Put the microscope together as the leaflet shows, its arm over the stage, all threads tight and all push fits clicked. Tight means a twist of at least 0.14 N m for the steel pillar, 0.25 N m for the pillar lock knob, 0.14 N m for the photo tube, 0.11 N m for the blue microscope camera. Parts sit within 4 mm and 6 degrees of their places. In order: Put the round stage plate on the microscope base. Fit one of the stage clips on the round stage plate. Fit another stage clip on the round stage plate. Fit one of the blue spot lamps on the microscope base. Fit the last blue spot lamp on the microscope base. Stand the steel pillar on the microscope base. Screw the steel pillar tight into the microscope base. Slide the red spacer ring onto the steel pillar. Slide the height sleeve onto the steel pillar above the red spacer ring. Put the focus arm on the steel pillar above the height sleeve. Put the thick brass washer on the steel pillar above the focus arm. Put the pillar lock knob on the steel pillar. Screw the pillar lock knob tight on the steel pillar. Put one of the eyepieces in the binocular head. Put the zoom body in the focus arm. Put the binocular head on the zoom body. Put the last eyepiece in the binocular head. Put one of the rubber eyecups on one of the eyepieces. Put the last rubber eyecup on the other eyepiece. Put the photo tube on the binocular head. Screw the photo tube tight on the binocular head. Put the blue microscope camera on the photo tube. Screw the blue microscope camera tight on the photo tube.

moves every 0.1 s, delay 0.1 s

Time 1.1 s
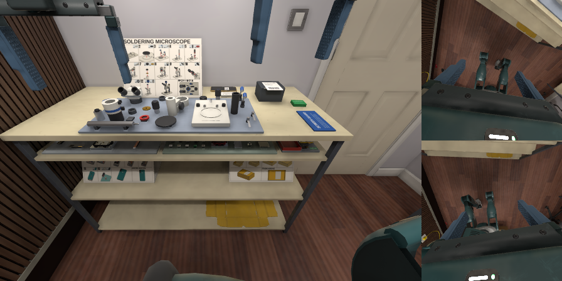C537 R531509320500600500597500526110e593489294 L451516312499600500597501526110e401496268 E485537

hold
B503500498
B512500494
B524500489
B536499484
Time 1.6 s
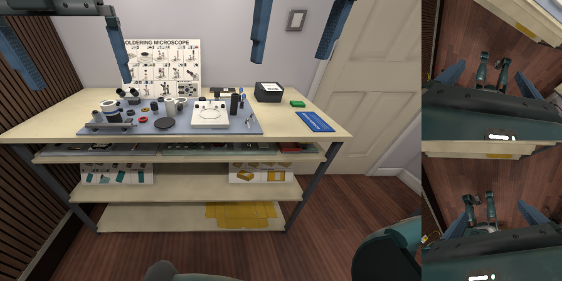C537 R531509321500600500597500525110e592489294 L451516313499600501597501525110e401496268 E485537

B545499479
B553498475
B560498472
B564498471
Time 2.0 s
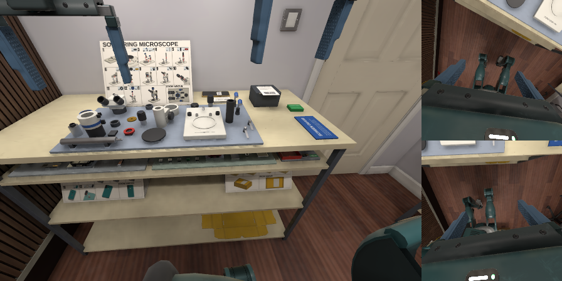C536 R531511323500600500596500526110e592490295 L450518314499600500596500527110e401497266 E485537

B565498470
B565498470
B563498470
B557498473
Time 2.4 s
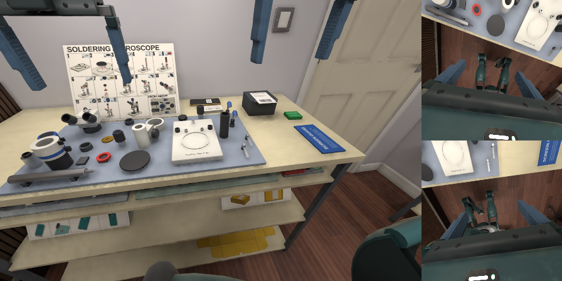C537 R531518323500600500597500524110e592498293 L451525315499600500597501525110e400504267 E485537

B550498476
B541499480
B531499485
B520500491
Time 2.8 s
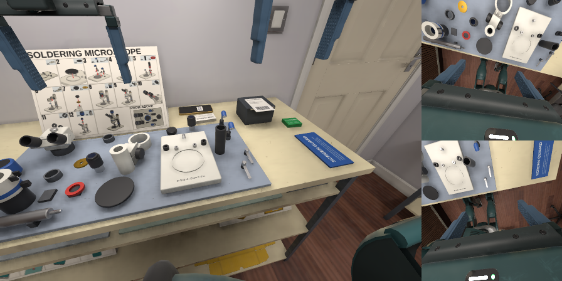C538 R532513322500600499597500525110e593493293 L452520314499600500597501525110e401499268 E485537

B509500496
hold
hold
hold
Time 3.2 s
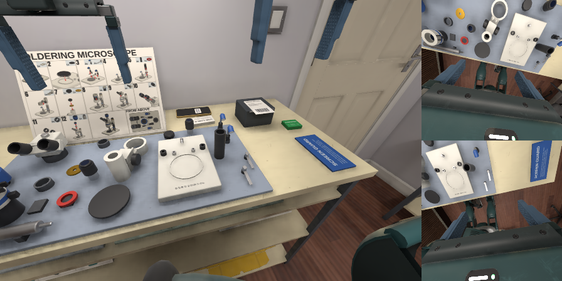C538 R531514321500600500597500525110e592494295 L451521313499600500597501525110e401500270 E485537

hold
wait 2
E507502
E529510
E559521
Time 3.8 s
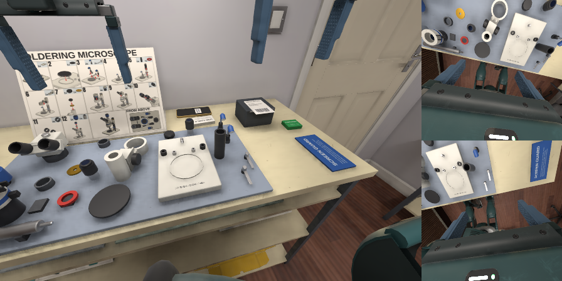C538 R531514321500600500597500525110e592494295 L451521313499600500597501525110e401500270 E485537

E583530
E587531
E568524
hold
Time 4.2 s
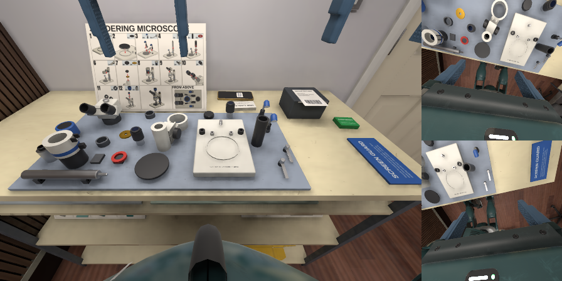C542 R551513307500600500600500502110e604493267 L471520319499600500600501502110e412500288 E502543

hold
hold
hold
hold
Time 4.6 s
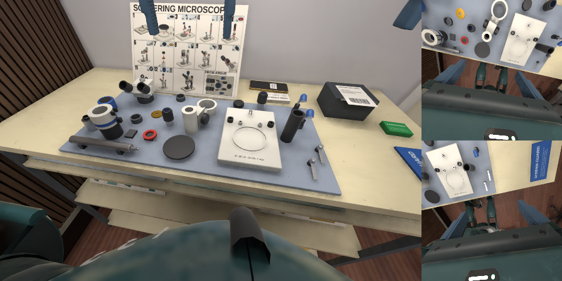C546 R569513300500600500599500483110e613493251 L492520326500600500599501483110e428499307 E510546

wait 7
L499504499500500500494
L498509498e493499498
L497515498e489498495
L496520497e487498494
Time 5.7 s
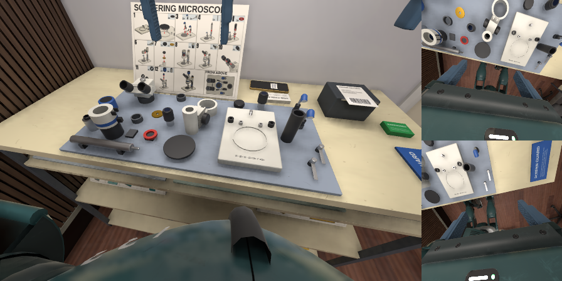C546 R569513300500600500599500483110e614493251 L492523326500600500599501483104e427500307 E510546

L494526497e484498493
L492530496e482498492
L491533496e483504495
L492535497e485511500
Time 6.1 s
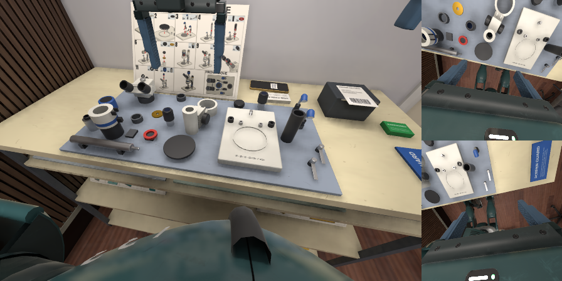C546 R569513300500600500599500483110e614493251 L489535324499600501599501483104e420499304 E510546

L493536497e486514503
L493535497500501500500e487514503
L492536496e488515503
L492536495e488515502
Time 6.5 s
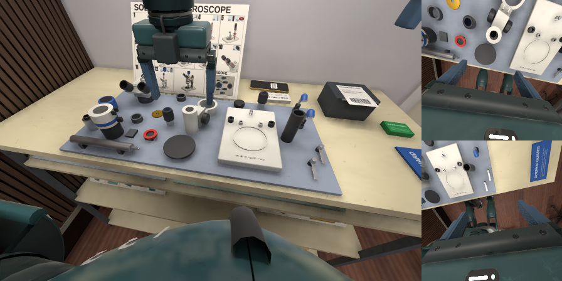C546 R569513300500600500599500483110e614493251 L486550323499600501598501482104e414504305 E510546

L492534494
L492530495
L493525496e491516503
L494521497
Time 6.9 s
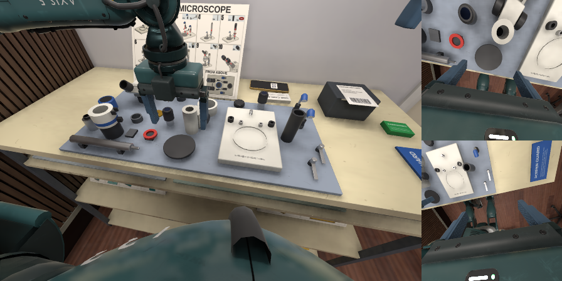C546 R569513300500600500599500483110e613493251 L482564320499600500598501482104e409510305 E510546

L495516499
L497511500
L499506499
hold
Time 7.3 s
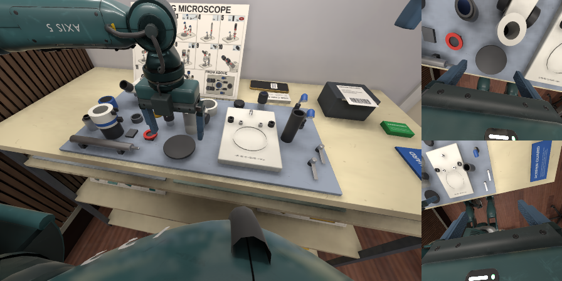C546 R569513300500600500599500483110e614493251 L481571320500600500598501482104e407515306 E510546

hold
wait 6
L500504500500500500492
L500508500
L499513501
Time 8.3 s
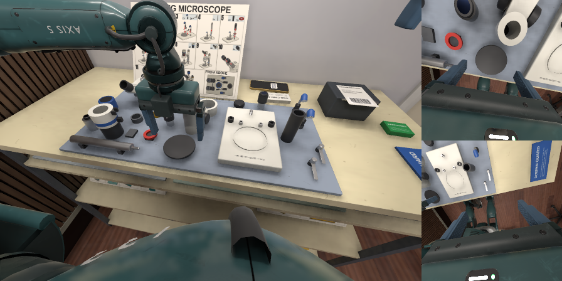C546 R569513300500600500599500483110e613493251 L481571320499600501598501482102e407515306 E510546

L499516502
L500517502
L500516501
L499513500
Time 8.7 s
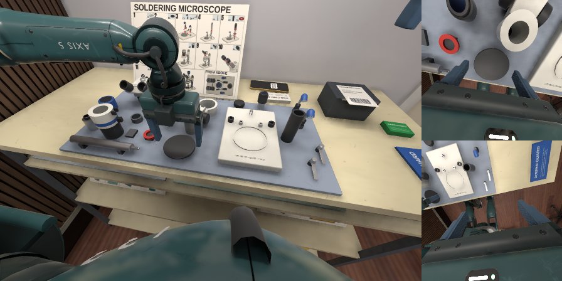C546 R569513300500600500599500483110e614493251 L480578320499600500598501482096e407518307 E510546

L499508500
L499504500
hold
hold
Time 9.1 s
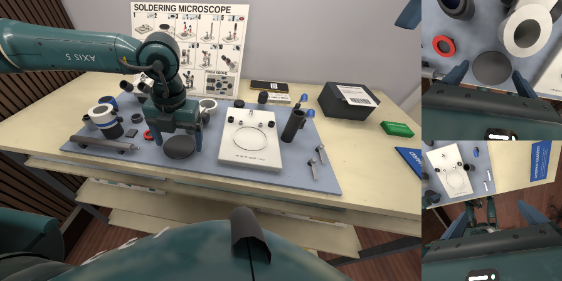C546 R569513300500600500599500483110e614493251 L480582320499600500598501482096e407520308 E510546

hold
L501501500
L501501500500500500481
hold
hold
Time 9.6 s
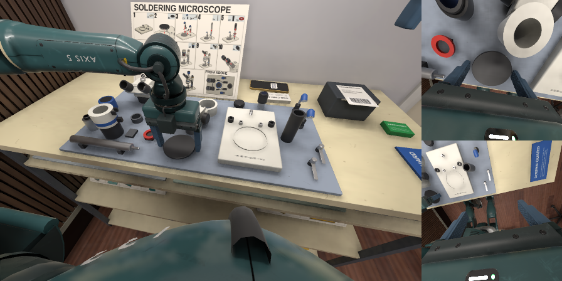C546 R569513300500600500599500483110e613493251 L480582320499600500598501482086e407520308 E510546

hold
hold
L500500500500501500493
L500500500500501500504
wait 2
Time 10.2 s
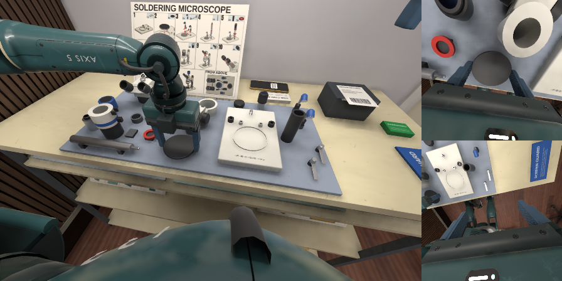C546 R569513300500600500599500483110e614493251 L480582320499600500598501481083e407520308 E510546

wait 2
L500497500
L500493500500499500500
L500488500
L501485500e501491497
L505484501e504489499
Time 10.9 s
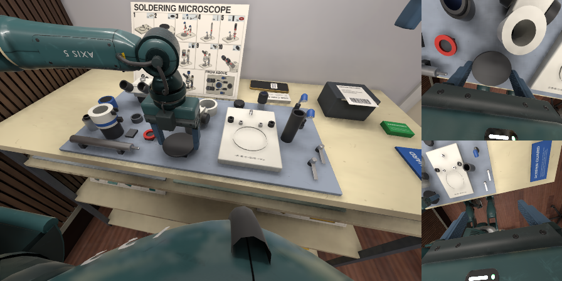C546 R569513300500600500599500483110e613493251 L480579320499600500598501482083e407519308 E510546

L510484501
L517489500
L524495499
L529498498
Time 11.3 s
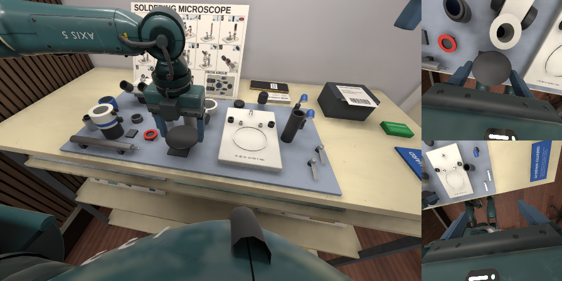C546 R569513300500600500599500483110e614493251 L485573321499600500598501482083e411515308 E510546

L530499498
L530500499
L530500500e528495507
L529499500e528494505
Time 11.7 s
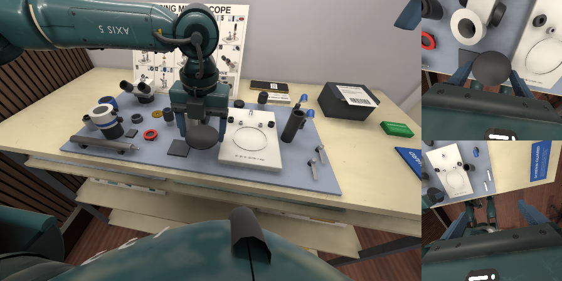C546 R569513300500600500599500483110e614493251 L497573320499600500598501482083e423514313 E510546

L528498500
L528498502
L529499505
L529500508
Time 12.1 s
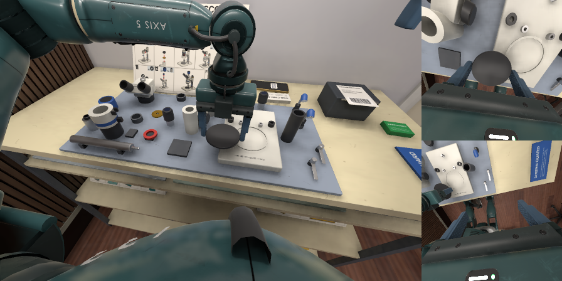C546 R569513300500600500599500483110e613493251 L510572320499600500598501482083e435512315 E510546

L529501509
L527501509
L524502508
L517504506
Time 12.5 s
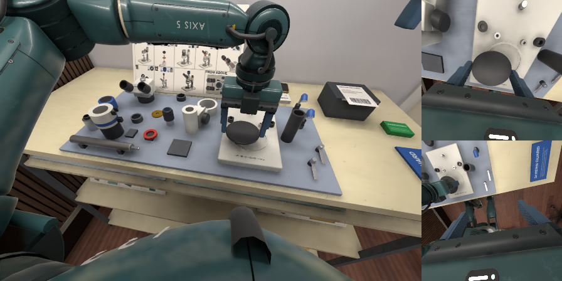C546 R569513300500600500599500483110e613493251 L522572324499600500598501482083e448513317 E510546

L509507504
L503509502
L501509501
hold
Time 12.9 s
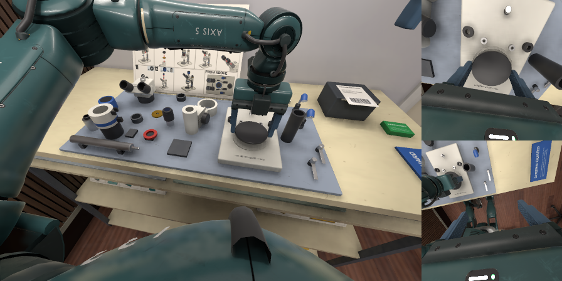C546 R569513300500600500599500483110e613493251 L527575326499600500598501482083e453515317 E510546

hold
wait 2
L500500500
L500501499
hold
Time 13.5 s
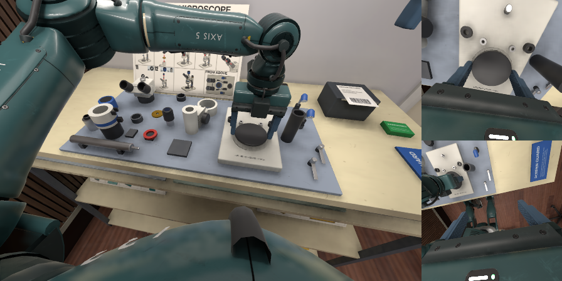C546 R569513300500600500599500483110e613493251 L527576326499600500598501482083e453516317 E510546

L500502499
L501503499
L501503500
L500503500
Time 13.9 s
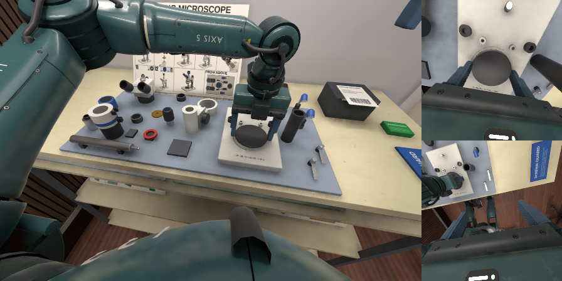C546 R569513300500600500599500483110e614493251 L527577325499600500598501482083e453516317 E510546

L500502500
L500502500
hold
L500502501
L500500500
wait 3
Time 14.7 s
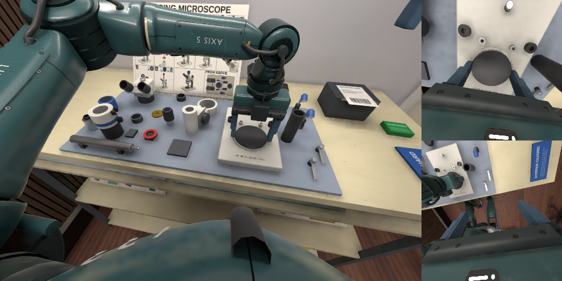C546 R569513300500600500599500483110e614493251 L527578325499600500598501482083e453517317 E510546

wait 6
L499500501
L499501501
L500501501
hold
L500502500
hold
L500503501
hold
L500500500
hold
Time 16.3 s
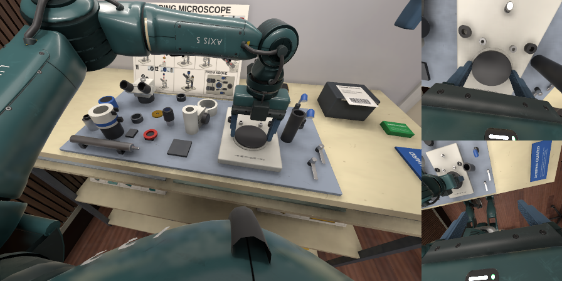C546 R569513300500600500599500483110e614493251 L527578326499600500598501482083e453517318 E510546

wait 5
L499502501
L499504501
L499506501
hold
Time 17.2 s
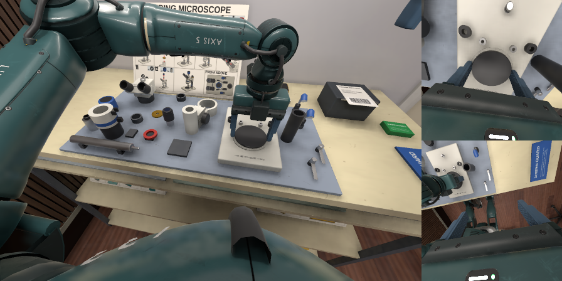C546 R569513300500600500599500483110e613493251 L527578326500600500598501482083e453517318 E510546

L500505500
hold
hold
hold
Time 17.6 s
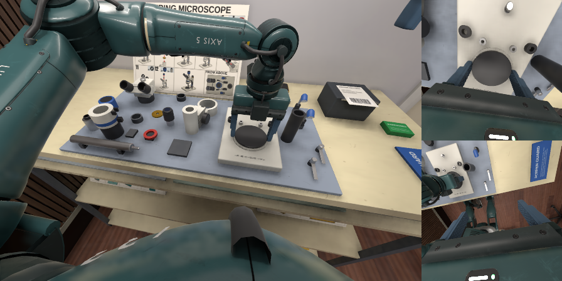C546 R569513300500600500599500483110e614493251 L527578326499600501598501482083e453517318 E510546

hold
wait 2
L500500500
hold
hold
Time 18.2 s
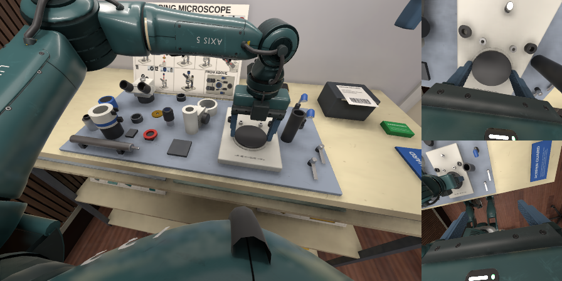C546 R569513300500600500599500483110e614493251 L527578326499600500598501482083e453517318 E510546

hold
L500500500500500500514
L500500500500500500509
hold
hold
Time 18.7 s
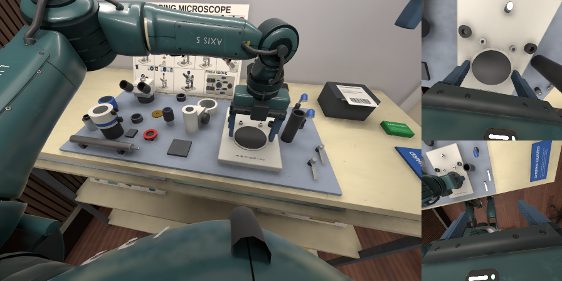C546 R569513300500600500599500483110e613493251 L527578326499600500598501482092e453517318 E510546

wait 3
L499500500
L499498500
L499496500
L500496500
hold
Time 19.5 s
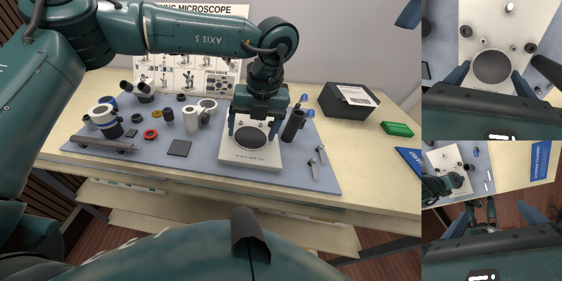C546 R569513300500600500599500483110e614493251 L527577326499600500598501482092e453517317 E510546

hold
hold
L500500500500500500468
hold
hold
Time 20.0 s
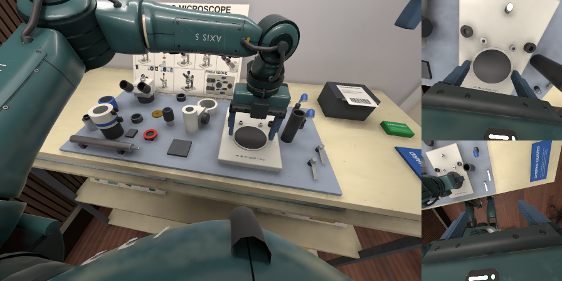C546 R569513300500600500599500483110e613493251 L527577326499600500598501482087e453516317 E510546

hold
hold
hold
hold
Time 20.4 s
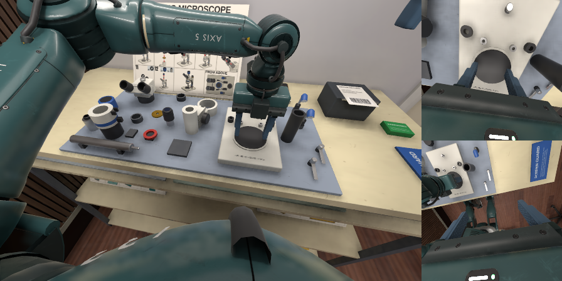C546 R569513300500600500599500483110e613493251 L527577326499600500598501482060e453516317 E510546

hold
L500502500
L500505500
L500507500
L500508500
L500509500
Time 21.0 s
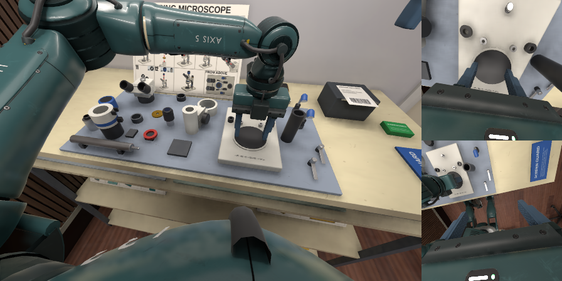C546 R569513300500600500599500483110e614493251 L527577326500600501598501482060e453517318 E510546

L500510500
hold
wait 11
R500503502500500500460 L500505500
R499505502500500500460e499498497 L500498500
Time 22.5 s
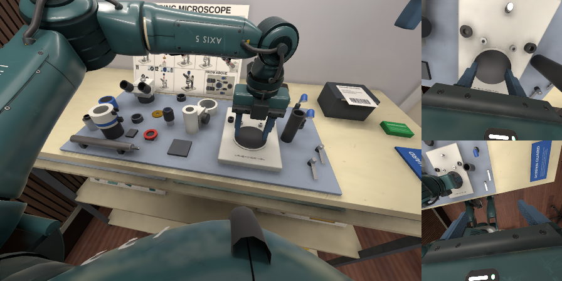C546 R569513300500600500599500483109e614493251 L527577326500600501598501482060e453517318 E510546

R499507502500500500460e499496495 L500488500
R498508502500500500460e500497496 L499477499
R497512502500500500460e501500499 L499470499500499500500
R497514503500500500460 L497468499500498500470
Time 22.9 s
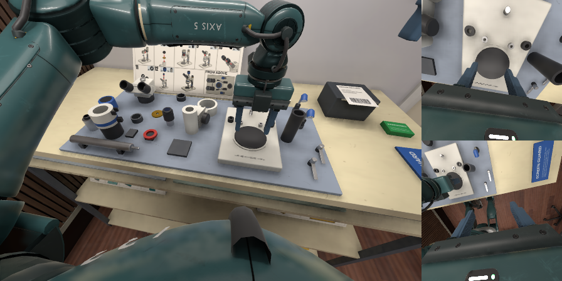C546 R568516301500600500599500483073e613492249 L527571325499600500598501482060e452515317 E510546

R498516503500500500460 L490471498501495499500
R497517504500500500468 L482477497501492499500
R497518504 L472485495502488499500
R497518504 L465490494503485498500
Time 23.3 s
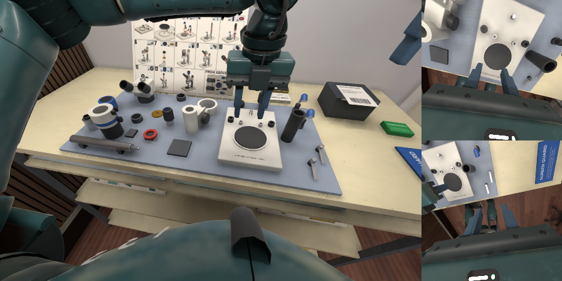C546 R567523303500600500599500483037e614494250 L521559324501600502600500492037e448509315 E510546

R496518504 L462494492503483497500
R496519504 L461495492502483498500e458492489
R496519504 L461495493502483498500
R497518503e501503502 L461495494503483498500
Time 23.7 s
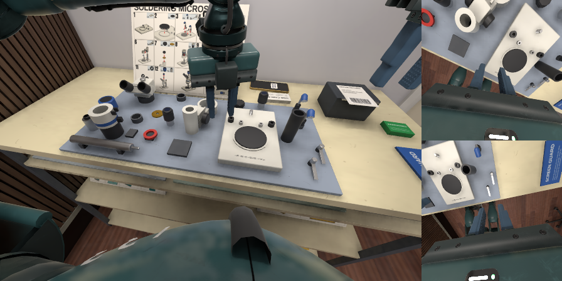C546 R565532304500600500599500483028e616496252 L505556321503600507598496517030e430505311 E510546

R497518503e501503501 L460497495503483498500
R497518503e502504503 L460497494503483498500
R497518504e502505504 L461496493502483498500
R498518504e502505504 L461495492502483499500
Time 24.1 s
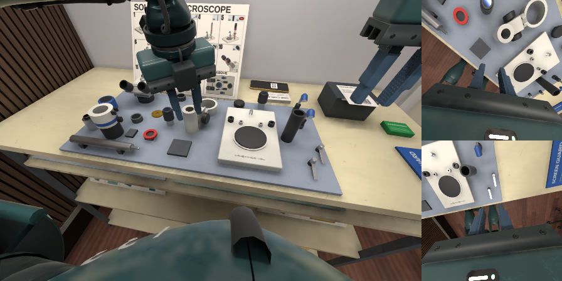C546 R564539306500600500599500483028e616498253 L487554318505599513591490541030e412505304 E510546

R499518503500501500500e502505503 L460494493503483499500
R499518502 L460494494503483498500
R498518502 L461496495503483497500
R498518502 L463499496503484497500
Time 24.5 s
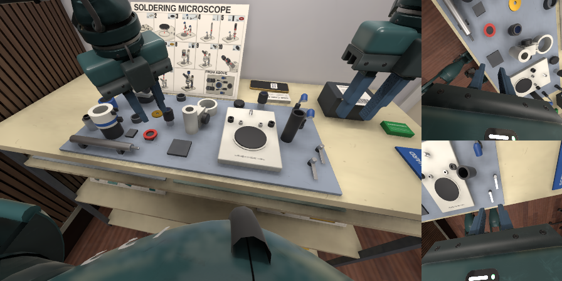C546 R563547307500600500598500482028e617500255 L470552315504598518577485562030e396508294 E510546

R498518502 L463503497504484496500
R499517502 L463507498504484495500
R498517501 L464509499504484495500
R499518500 L465510499504485495500
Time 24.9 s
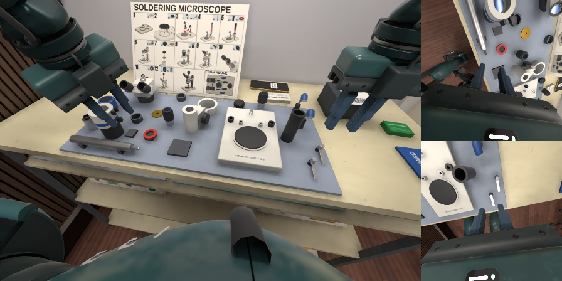C546 R563555308500600500598500482028e618503257 L454554314506597525558476578030e382518282 E510546

R500518501e502504501 L466510498505485495500
R501518501e501503501 L465510497505484494500
R500518501 L463510498505484494500
R500519501 L462510499505485495500
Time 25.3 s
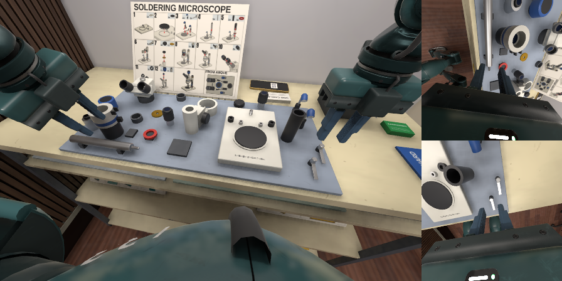C546 R563563308500600500598500482028e618505258 L439558313508594534536466587030e372532267 E510546

R500518500 L467512501504487495500
R500516500 L475514503503489496500
R501514500 L487517505e500517485
R501512499 L497519507501498500500
